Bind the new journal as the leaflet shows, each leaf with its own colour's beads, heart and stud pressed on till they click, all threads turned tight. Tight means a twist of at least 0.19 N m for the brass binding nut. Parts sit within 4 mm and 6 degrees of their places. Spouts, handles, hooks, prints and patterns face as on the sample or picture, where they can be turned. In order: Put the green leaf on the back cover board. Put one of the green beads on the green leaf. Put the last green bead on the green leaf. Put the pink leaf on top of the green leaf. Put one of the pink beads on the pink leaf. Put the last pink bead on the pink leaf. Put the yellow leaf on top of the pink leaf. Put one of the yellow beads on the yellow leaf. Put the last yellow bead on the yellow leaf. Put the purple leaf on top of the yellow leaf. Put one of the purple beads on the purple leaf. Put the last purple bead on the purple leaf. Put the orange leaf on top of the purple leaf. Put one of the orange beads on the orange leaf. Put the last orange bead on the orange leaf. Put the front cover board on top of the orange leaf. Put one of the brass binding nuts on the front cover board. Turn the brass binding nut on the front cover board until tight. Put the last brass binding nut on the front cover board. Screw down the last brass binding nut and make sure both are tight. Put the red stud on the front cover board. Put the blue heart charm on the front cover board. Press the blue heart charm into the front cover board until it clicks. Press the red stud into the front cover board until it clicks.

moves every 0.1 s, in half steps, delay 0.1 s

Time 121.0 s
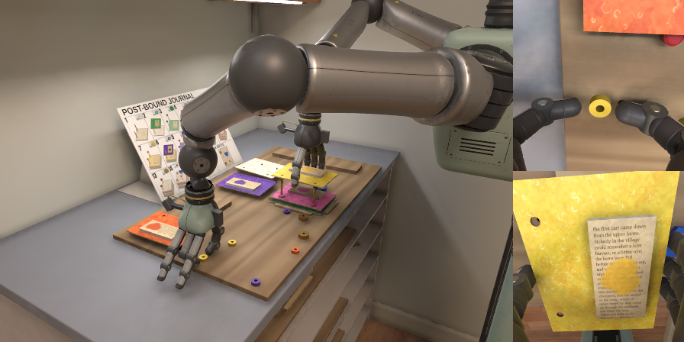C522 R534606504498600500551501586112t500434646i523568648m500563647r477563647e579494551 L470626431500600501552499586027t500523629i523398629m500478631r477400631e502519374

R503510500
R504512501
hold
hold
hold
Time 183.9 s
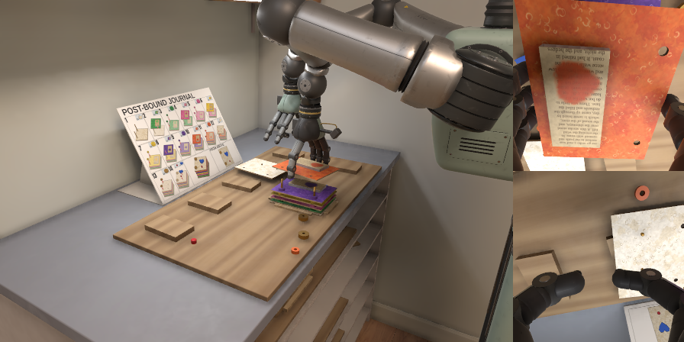C522 R528597568500600500434500425022t500479629i523602629m500519631r477603629e598498572 L536601510499600500436499424112t500566645i523437647m500437647r477438647e513501446

L532498513501474499500
L521498507501482499500
L510498501
hold
L501498499500500500500
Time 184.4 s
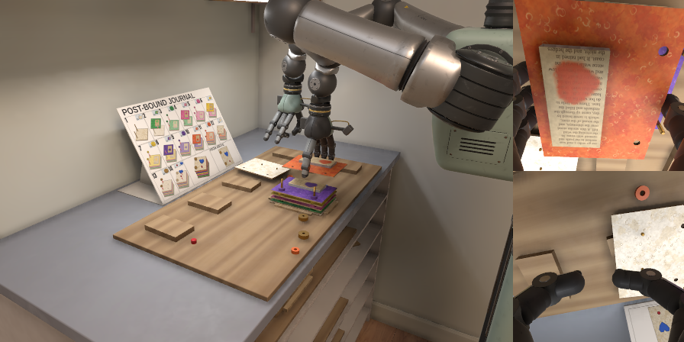C522 R528597568500600500434500425022t500479629i523602629m500519631r477603629e598497572 L541601512499600500447500415112t500566645i523437647m500437647r477438647e515502449

hold
L497500494
L485504482
L472506469501500501500
L469508466
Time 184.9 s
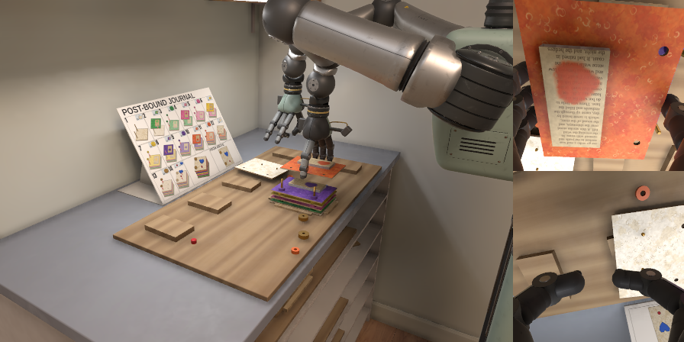C522 R528597568500600500434500425022t500479629i523602629m500519631r477603629e598497572 L538602509499600500447500415112t500566645i523437647m500437647r477438647e512502446

L473508470
L483508480
L490506487
L496508493
L497510494
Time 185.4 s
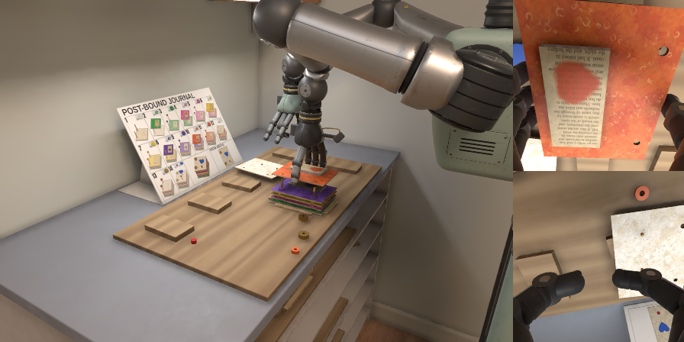C522 R528597568500600500434500425022t500479629i523602629m500519631r477603629e598497572 L534604505499600501447500415112t500566645i523437647m500437647r477438647e509504442

L499512496
L500512497
L501512499
L501510499
hold
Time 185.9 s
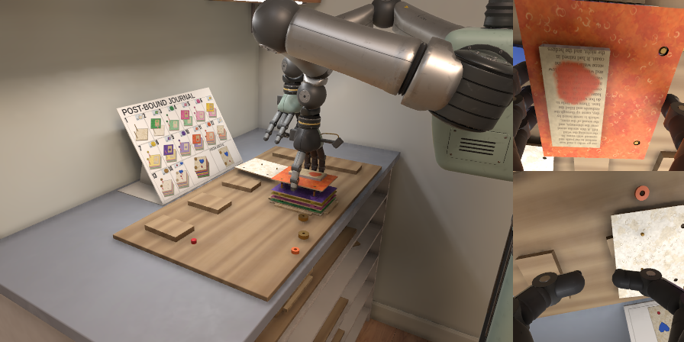C522 R528597568500600500434500425022t500479629i523602629m500519631r477603629e598497572 L533608505499600500447500415112t500566645i523437647m500437647r477438647e509506442

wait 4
L499498496
hold
hold
Li500503501r500502500
hold
L501502496
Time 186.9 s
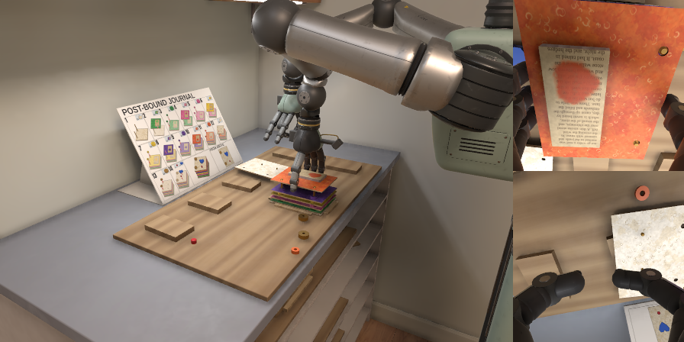C522 R528597568500600500434500425022t500479629i523602629m500519631r477603629e598497572 L533608504499600501447500415112t500566645i523437647m500437647r477437646e509506442

L501512496e501502504
L500522497
L500522497
L500518497
L500510497
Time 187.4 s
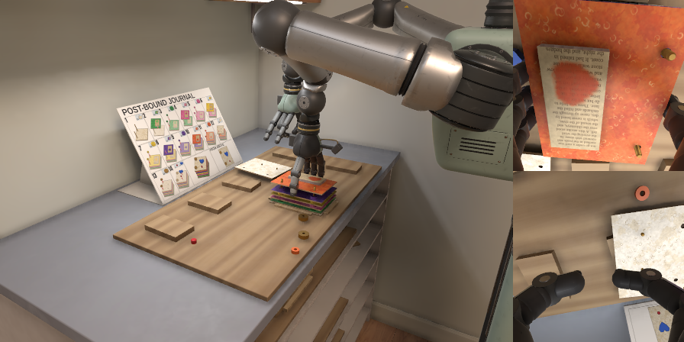C522 R528597568500600500434500425022t500479629i523602629m500519631r477603629e598497572 L533612504499600500447500415111t500565645i523437647m500437647r477437646e509508443

hold
hold
L503500497
hold
L503502497501500499500
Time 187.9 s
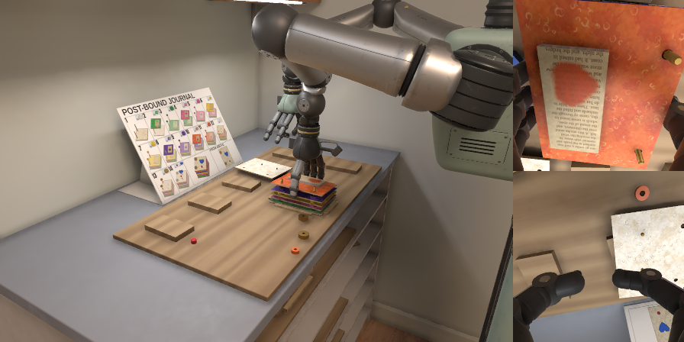C522 R528597568500600500434500425022t500479629i523602629m500519631r477603629e598497572 L533613504499600501448500415111t500565645i523437647m500436647r477437646e509509443

L501502496504500496500
L500504497507500496500
L500504497507500496500
L503504497506500494500
L503506497504500496500
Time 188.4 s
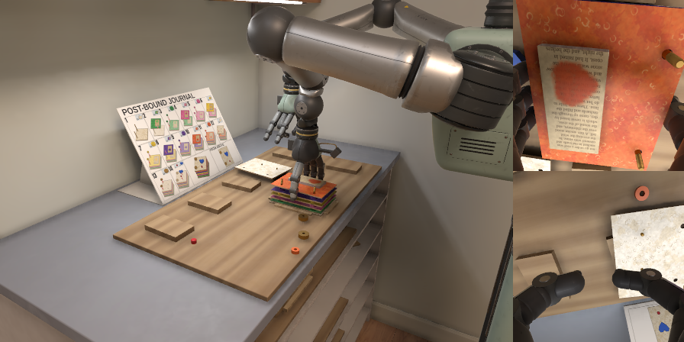C522 R528597568500600500434500425022t500479629i523602629m500519631r477603629e598497572 L533614504503600506448507415112t500566645i523437647m500436647r477437646e506510439

L501504499503500497500
hold
hold
R500512483t500497500m500503500 L501500499500502500500t500498500i500501500r500502500
R500530466 Lt500501500i500500501m500500501r500500501
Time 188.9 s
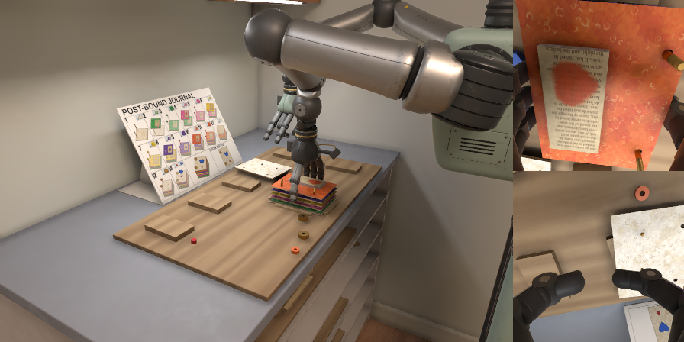C522 R528598567500600500434500425023t500479629i523602629m500520631r477603629e598498572 L533614504504600507447508415112t500566645i523436647m500436647r477437646e505511438

R499550448e480540503 Li500499500m500499500r500499500
R499560436 L500498497m500499500r500499500
R500562435 L500488497t500501501i500499500m500499500r500499500
R500558438499500501500 L501474499t500501500i500498500m500498500r500498500
R499544450 L503456497t500504500i500496500m500496500r500496500
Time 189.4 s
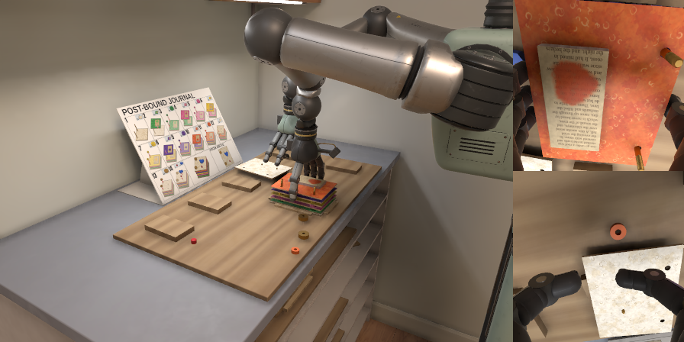C522 R528614551500600499434500425028t500476629i523602629m500522631r477603629e592508571 L533612504504600507447508416116t500568645i523434647m500434647r477435646e506510437

R502530467 L503446497t500503500r500495500
R501514484 L501452496
R501502493 L499462490
L493472473500504500500e496478473
L487480456500510500500r500501501
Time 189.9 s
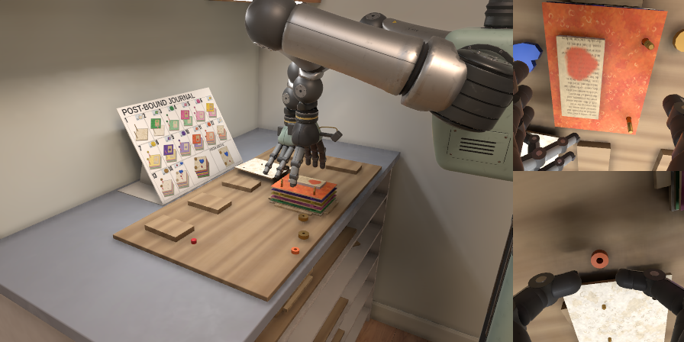C522 R528618547500600499434499425028t500476629i523602629m500522631r477603629e590511570 L533601502504600507446508416122t500571645i523431647m500431647r477430646e506503432

L483486438499520501500
L479490425499530501500
L476492414499534501500
L472494404496534501500e490488419
L472496401496534501500e495488415
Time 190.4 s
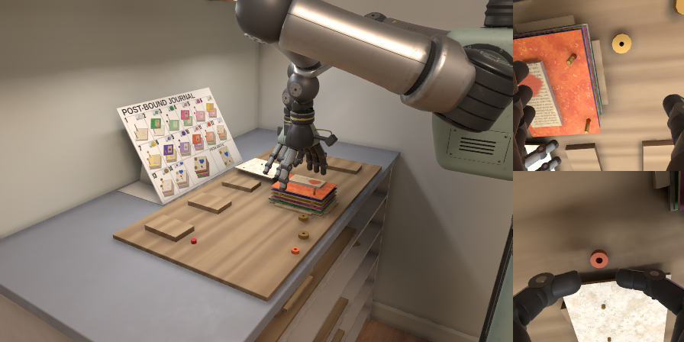C522 R528618547500600499434499425028t500476629i523602629m500522631r477603629e590511570 L527599481504600505426506433122t500571645i523431647m500431647r477431647e502499413

L472496401497534503500
L472496401497534503500
L472496401497534503500
L472494401497534503500
L473494402497534503500e519506402
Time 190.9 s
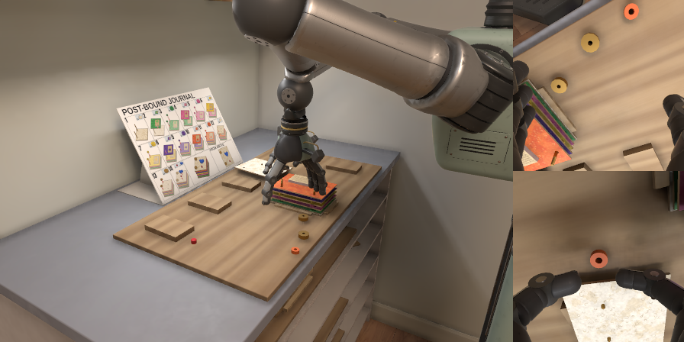C522 R528618547500600499434499425028t500476629i523602629m500522631r477603629e590511570 L518598451503600502407503463122t500571645i523431647m500431647r477431647e504500385

L473496408497532503500e523510407
L478496415497530503500e524518414
L483496435499524501500e523518435
L489496458499516501500
L496498479
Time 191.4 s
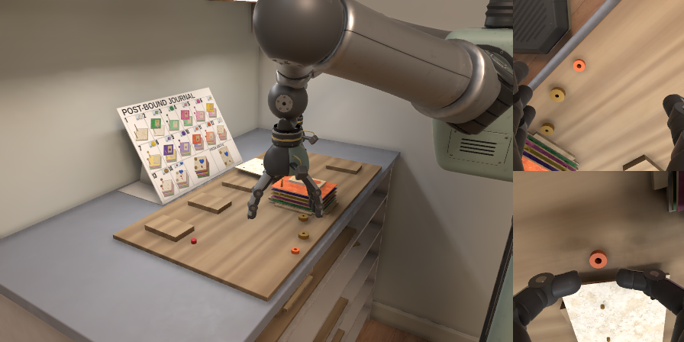C522 R528618546500600499434499425028t500476629i523602629m500522631r477603629e590511570 L513597433502600501401502484122t500571645i523431647m500431647r477431647e511504363

L500498494499502501500
hold
hold
hold
hold
L504498501
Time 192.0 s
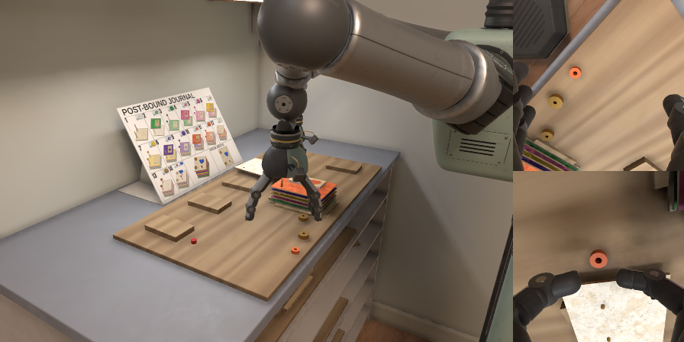C522 R528618547500600499434499425028t500476629i523602629m500522631r477603629e590511570 L513597433501600501401501485122t500571645i523431647m500431647r477431647e511504363

hold
L503498503
hold
hold
hold
R500512500
